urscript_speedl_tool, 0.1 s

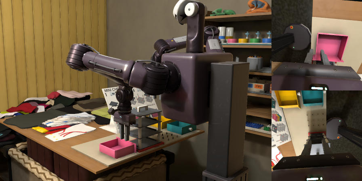R 124 299 1553, 0 100 0, 70 -1 -71, 36. L -53 451 1311, 0 100 0, -68 0 73, 25. Base. Camera 554, 0 17 99, 100 0 0

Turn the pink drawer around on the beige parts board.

speedl(in_tool([0.004, 0.000, -0.003, 0.00, 0.00, 0.00]), a=5) # right
rq_move(171) # right
speedl(in_tool([-0.022, -0.003, 0.050, 0.00, 0.00, 0.00]), a=5) # left
rq_move(197) # left
set_base([0.000, 0.000, 0.00])
